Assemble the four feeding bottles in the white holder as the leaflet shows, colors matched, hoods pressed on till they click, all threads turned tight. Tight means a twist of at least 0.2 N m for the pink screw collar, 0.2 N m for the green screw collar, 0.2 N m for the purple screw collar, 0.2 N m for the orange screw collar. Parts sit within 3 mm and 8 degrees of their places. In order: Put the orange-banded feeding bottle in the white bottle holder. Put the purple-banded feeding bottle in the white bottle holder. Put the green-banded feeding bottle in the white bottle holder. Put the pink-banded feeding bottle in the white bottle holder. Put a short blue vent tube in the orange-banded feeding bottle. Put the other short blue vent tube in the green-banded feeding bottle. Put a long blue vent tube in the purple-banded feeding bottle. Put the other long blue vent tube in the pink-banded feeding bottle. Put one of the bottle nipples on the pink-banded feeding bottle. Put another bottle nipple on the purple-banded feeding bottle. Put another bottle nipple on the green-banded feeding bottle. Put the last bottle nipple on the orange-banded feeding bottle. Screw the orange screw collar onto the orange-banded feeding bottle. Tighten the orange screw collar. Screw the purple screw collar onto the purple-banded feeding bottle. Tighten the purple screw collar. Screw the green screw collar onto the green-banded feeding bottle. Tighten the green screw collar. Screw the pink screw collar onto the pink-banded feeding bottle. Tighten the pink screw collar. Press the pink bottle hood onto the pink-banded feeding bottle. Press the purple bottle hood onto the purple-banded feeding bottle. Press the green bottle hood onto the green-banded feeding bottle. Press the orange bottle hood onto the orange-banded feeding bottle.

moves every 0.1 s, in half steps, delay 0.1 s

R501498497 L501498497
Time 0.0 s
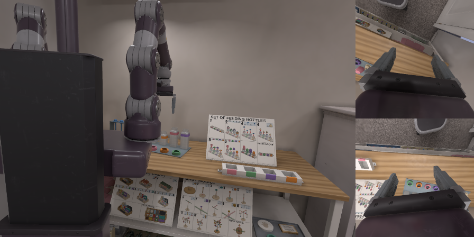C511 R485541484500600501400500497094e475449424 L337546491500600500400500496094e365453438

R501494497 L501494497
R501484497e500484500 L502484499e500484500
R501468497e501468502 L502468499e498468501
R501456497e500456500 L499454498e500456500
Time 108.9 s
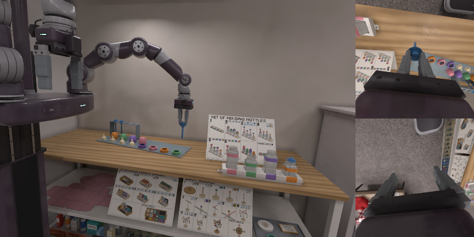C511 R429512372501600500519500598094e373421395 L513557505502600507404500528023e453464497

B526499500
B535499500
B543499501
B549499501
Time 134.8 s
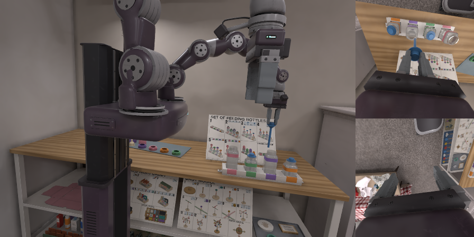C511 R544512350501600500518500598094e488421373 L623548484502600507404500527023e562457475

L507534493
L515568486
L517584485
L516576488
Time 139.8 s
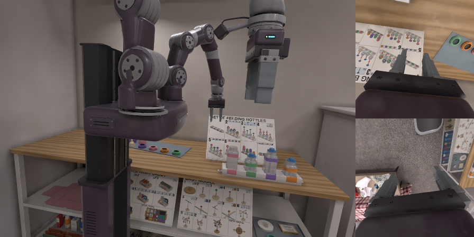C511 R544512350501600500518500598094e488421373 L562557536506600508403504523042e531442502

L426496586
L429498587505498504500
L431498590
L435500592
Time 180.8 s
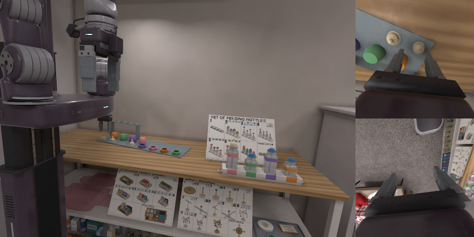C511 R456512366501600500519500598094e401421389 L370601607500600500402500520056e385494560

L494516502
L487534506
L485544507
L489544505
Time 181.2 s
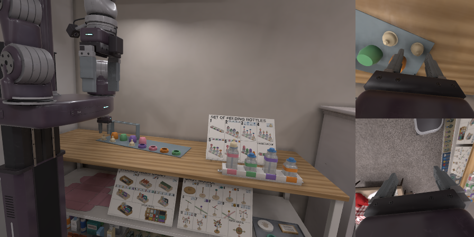C511 R456512366501600500519500598094e401421389 L368606608500600500402500520056e385499560

L496538500
L499532498
L502522499
L501516497
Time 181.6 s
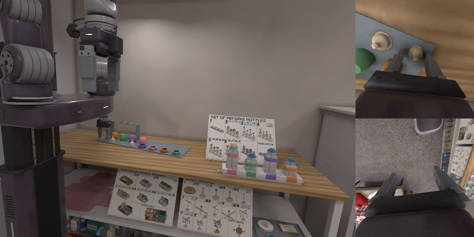C511 R456512367501600500519500598094e401421389 L367613608500600500402500520056e384510559

hold
hold
L502498499
hold
L502498499500500500475
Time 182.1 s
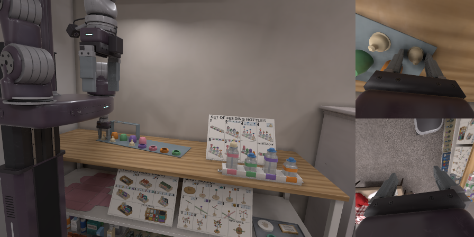C511 R456512366501600500519500598094e401421389 L367616608500600500402500520056e384512559

hold
hold
hold
L502492496
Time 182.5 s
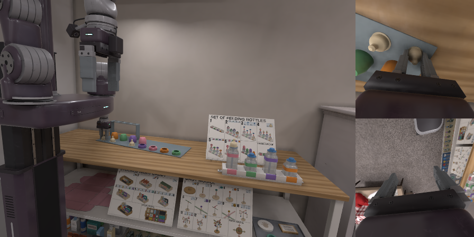C511 R456512366501600500519500598094e401421389 L367616608500600500402500520034e384513559

L506468494500500500497
L514440489500500500497
L534422476
L556418462
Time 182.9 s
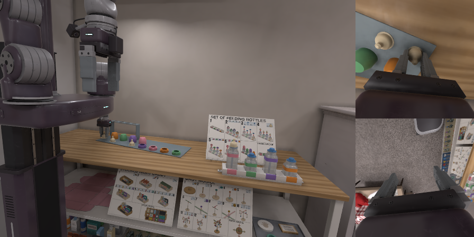C511 R456512367501600500519500598094e401421389 L368610608500600500402500520034e384504560

L571424452
L580434447
L584442442
L585448441
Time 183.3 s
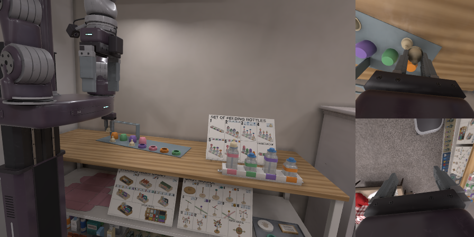C511 R456512366501600500519500598094e401421389 L382595599499600501402499520034e392481559

L585452441
L588454441
L588458441
L589460438
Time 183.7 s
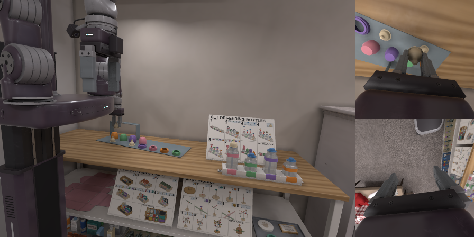C511 R456512366501600500519500598094e401421389 L397586589499600501402499520034e403466554

L591462437
L591464437
L591466437
L591468437
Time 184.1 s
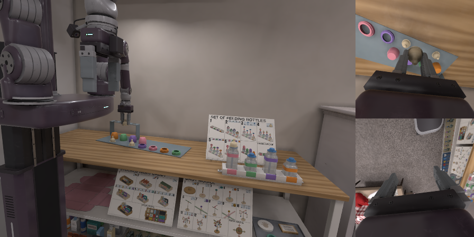C511 R456512366501600500519500598094e401421389 L419577576499600501402499520034e416456547

L591470437
L591470437
L591470437
L591472437
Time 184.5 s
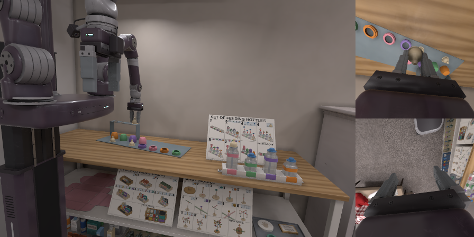C511 R457512366501600500519500598094e401421389 L438571563499600501402499520034e429449538

L591474437
L592476436
L592476436
L592478436
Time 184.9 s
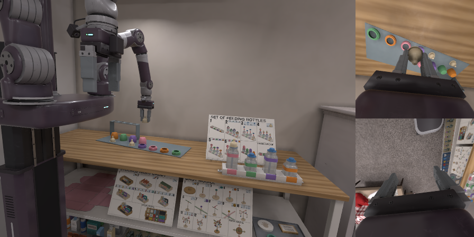C511 R457512366501600500519500598094e401421389 L457566551499600501402499520034e441445528

L592480436
L592480436
L592480436
L593482438
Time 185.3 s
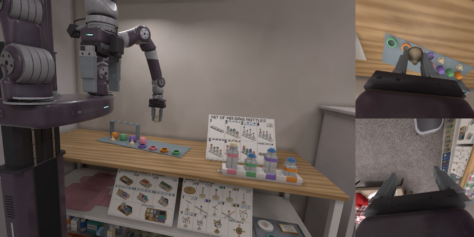C511 R457512366501600500519500598094e401421389 L476562538499600501402499520034e450443518

L593484438
L592486436
L592488436
L592490436
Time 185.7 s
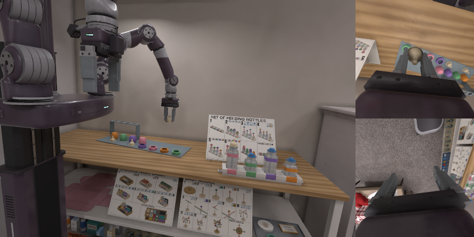C511 R457512366501600500519500598094e401421389 L493559528499600500402499520034e459445509

L592494436
L594496435
L592500436
L591506437
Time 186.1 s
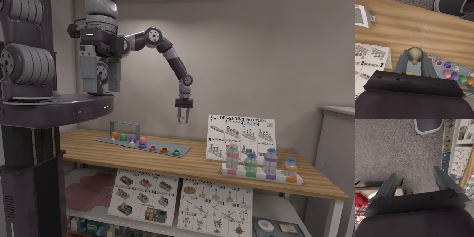C511 R457512366501600500519500598094e401421389 L516558513499600500402499520034e469451501

L587516442
L575524450
L550530463
L526532478501500497500
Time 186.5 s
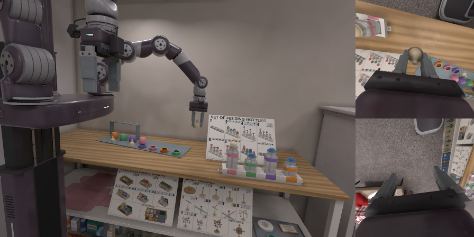C511 R457512366501600500519500598094e401421390 L534561502499600500402499520034e479462495

L511520491
hold
hold
hold
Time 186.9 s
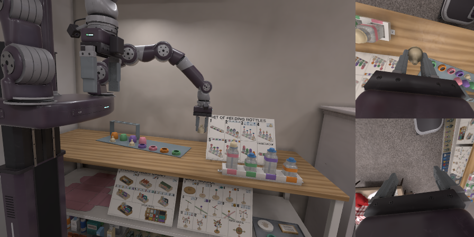C511 R457512366501600500519500598094e401421390 L538566499499600500402499520034e482467493

hold
hold
L498500501
L497500502
L496498500
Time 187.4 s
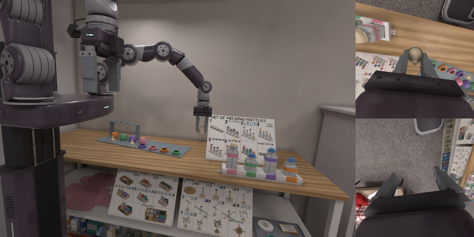C511 R457512366501600500519500598094e401421389 L538566499500600500402500520034e482467493

hold
hold
hold
B502500500
B508500500
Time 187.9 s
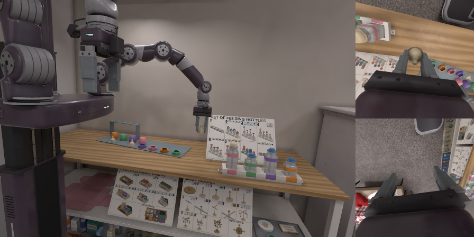C511 R457512366501600500519500598094e401421389 L537566499500600500402500520034e482467494

B517500501
B527500501
B536499501
B543499501
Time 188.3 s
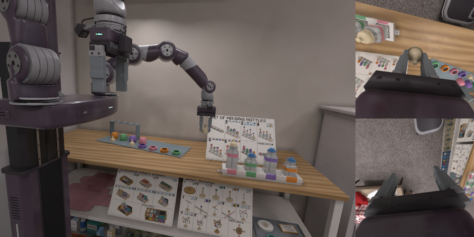C511 R464512365501600500519500598094e407421388 L545565498500600500402500520034e488467492

B550499501
B555499501
B559499501
B562499502
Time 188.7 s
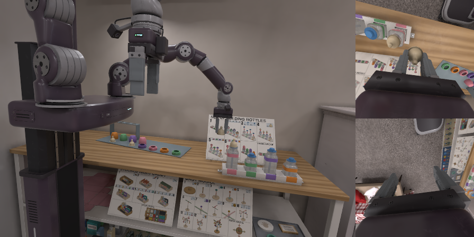C511 R486512361501600500518500598094e428421384 L566566494500600500402500519034e508467489

B564499502
B564499502
B563499501
B560499501
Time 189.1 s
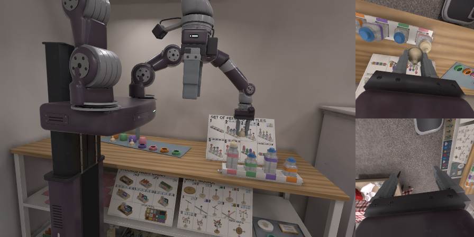C511 R510512356500600500518500598094e454421379 L589566490500600500402500519034e534467484

B556500501
B550500502
B543499501
B535499501
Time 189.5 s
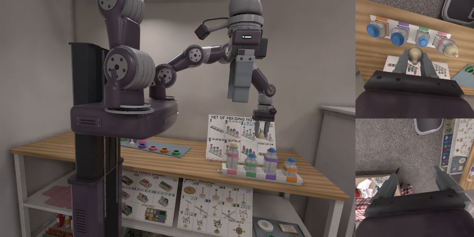C511 R536512352500600500518500598094e477421375 L615566486500600500402500518034e556467480

L493496500 B527500501
B518500501
B508500500
hold
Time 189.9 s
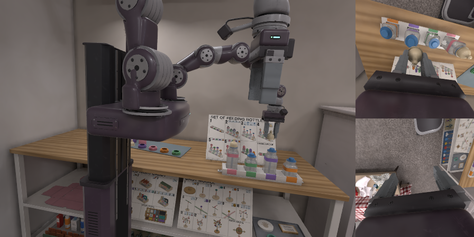C511 R546512350500600500517500598094e489421373 L625566484500600500402499518034e568466478

hold
hold
hold
hold
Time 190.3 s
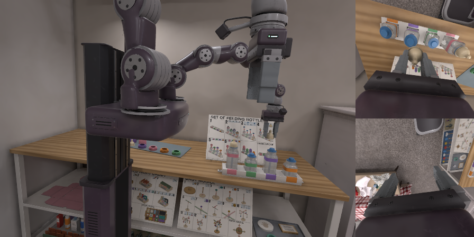C511 R545512350501600500517500598094e489421373 L624565485500600500402500518034e569467478

hold
hold
L497496499
L497496499
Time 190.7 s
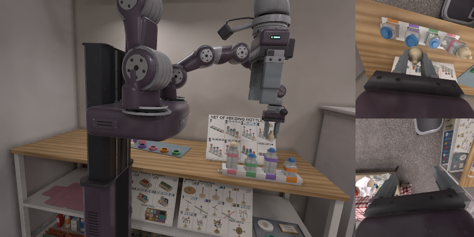C511 R546512350500600500517500598094e490421373 L624566484500600500402500518034e569467478

hold
hold
hold
L504514491
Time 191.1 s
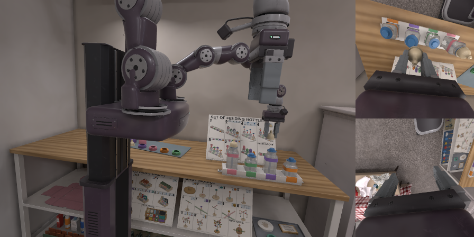C511 R546512350501600500517500598094e490421372 L624566484500600500402500518034e569467478

L510526482500502500500
L512530481
L509524485499502498500
L504522491
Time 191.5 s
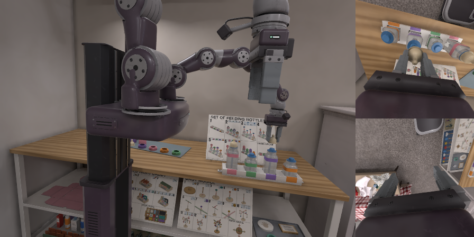C511 R546512350501600500517500598094e490421373 L626570482499600500402499519034e571472476

L500520496
L497512499
hold
hold
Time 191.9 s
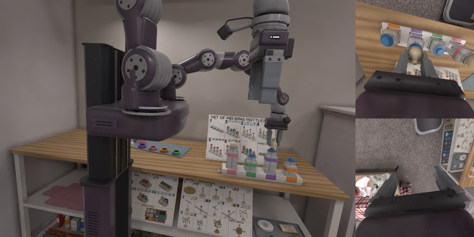C511 R546512350501600500517500598094e489421373 L627575481500600500402500520034e572475476

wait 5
L497506499
L497514499
L497518499
L498518501
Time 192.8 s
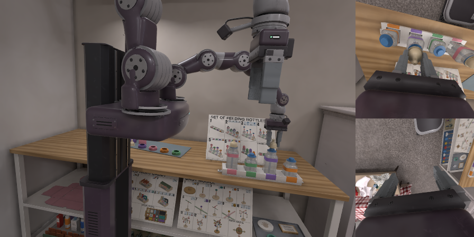C511 R546512350501600500517500598094e490421373 L627576480500600500402500520034e572476476

L498516501
L496514500
L497506499
hold
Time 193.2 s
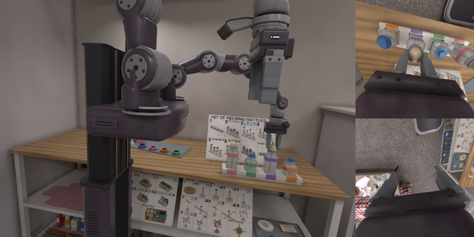C511 R546512350501600500517500598094e490421373 L627580481500600500402500520034e573479476

hold
L498498501500500500522
hold
hold
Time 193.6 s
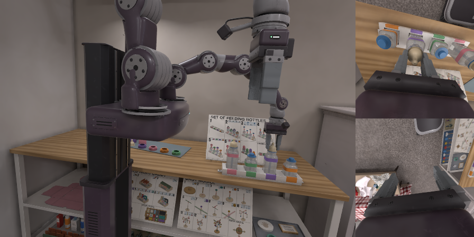C511 R546512350501600500517500598094e490421373 L627580481500600500402500520036e573480476

hold
L497482499
L497452499
L485432507
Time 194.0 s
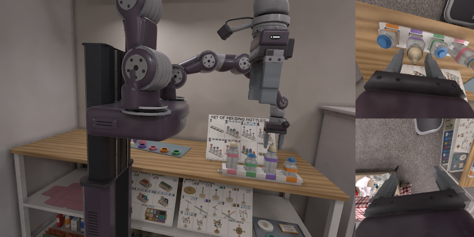C511 R546512350501600500517500598094e490421373 L627579481500600500402500520056e573479476

L466426517
L442434531
L420446545
L408460552
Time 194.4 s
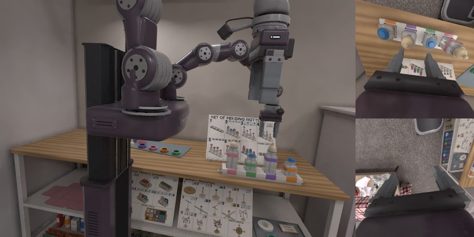C511 R546512350500600500517500598094e490421373 L621565484501600500402501520056e567464478

L401472556
L398480556
L398486556
L396492557
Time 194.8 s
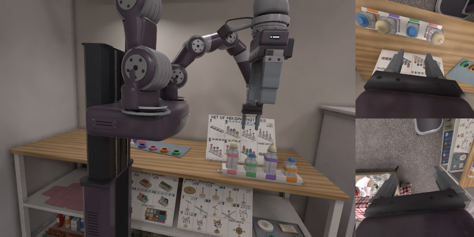C511 R546512350500600500517500598094e490421372 L599559497501600500402501520056e555450484

L396494557
L396498557
L396500557
L396504557
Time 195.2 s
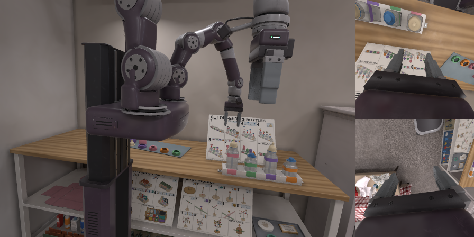C511 R546512350500600500517500598094e490421372 L578558508501600499402501520056e544443491

L396504557
L396506557
L396508557
L399510558
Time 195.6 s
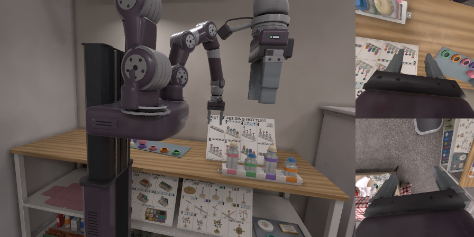C511 R546512350500600500517500598094e490421372 L559559519501600499402501520056e533440499

L398512556
L398514556
L398516556
L398518556
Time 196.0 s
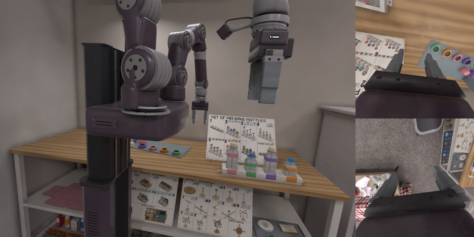C511 R546512350501600500517500598094e490421372 L536562532501600499402501520056e522440508

L400518555502502503500
L400520555
L401522557
L401524556
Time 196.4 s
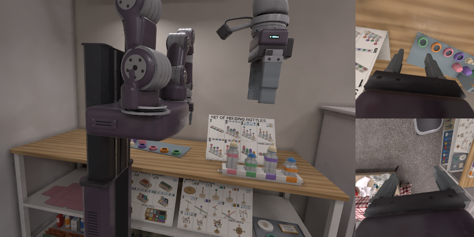C511 R546512350501600500517500598094e490421372 L515566543501600499402501521056e510444517

L400524555
L400526555
L402530554
L403532555
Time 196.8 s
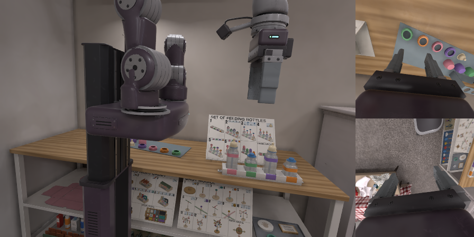C511 R546512350501600500517500598094e490421372 L494572555501600499402501520056e497450525

L403534553
L405538552
L407542551
L408546552
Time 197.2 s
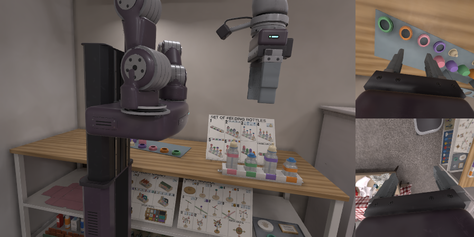C511 R545512350501600500517500598094e490421372 L474580566501600499402501521056e483460532

L411552550
L419560543
L430566536
L450564526
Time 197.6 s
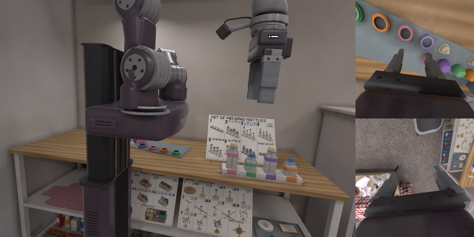C511 R545512350501600500517500598094e490421372 L457591576501600499402501521056e472476537

L472554515
L487538506
hold
hold
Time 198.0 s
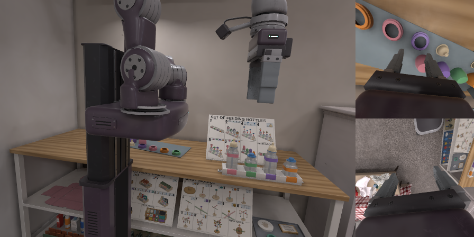C511 R545512350501600500517500598094e490421372 L451602579500600499402500520056e467489539

hold
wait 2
L503500498
hold
hold
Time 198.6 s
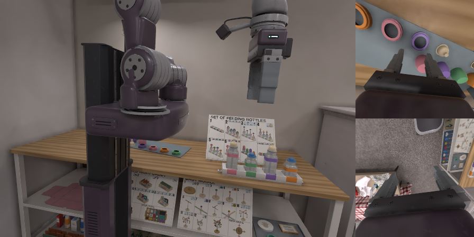C511 R545512350501600500517500598094e490421372 L451602579500600500402500520056e468489539

hold
B497500500
B485500499
B471500498
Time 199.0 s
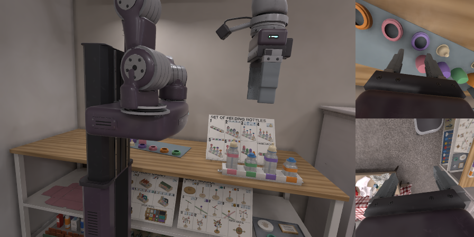C511 R545512350501600500517500598094e489421372 L451602579500600500402500520056e467489539

B464500497
B469499497
B481499498
B488500499
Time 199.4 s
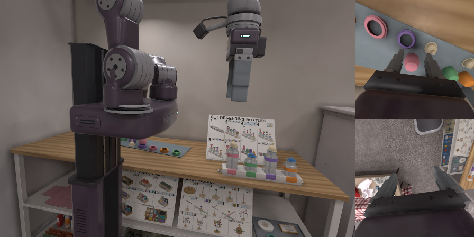C511 R531511352501600500518500598094e476421374 L439602581500600500402500521056e456489541

B484500499
B476500498
B476500498
B485500499
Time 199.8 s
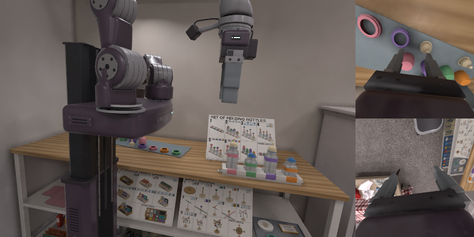C511 R528513352500600500519500598094e470421375 L435601582499600500402499522056e449489543

hold
hold
hold
hold
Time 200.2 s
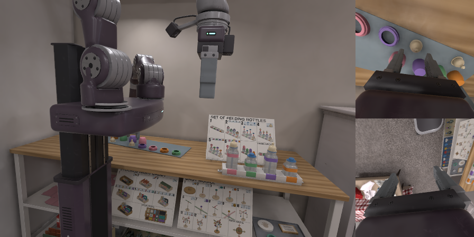C511 R520511354501600500519500598094e466421376 L429602583500600500402500522056e446489543

hold
hold
hold
hold
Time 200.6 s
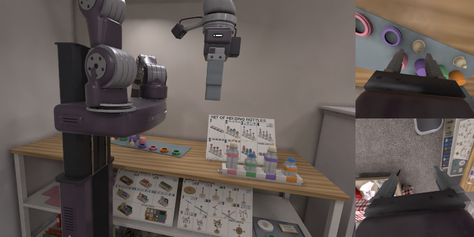C511 R521512353501600500519500598094e465421376 L430602583500600500402500522056e445489543

hold
hold
hold
hold
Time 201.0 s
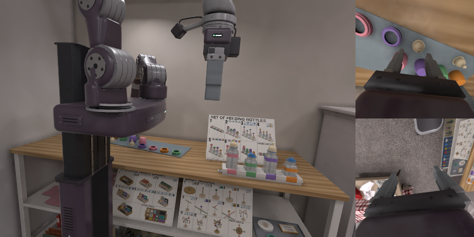C511 R521512353501600500519500598094e465421376 L430602583500600500402500522056e445489543

hold
hold
hold
L493516497
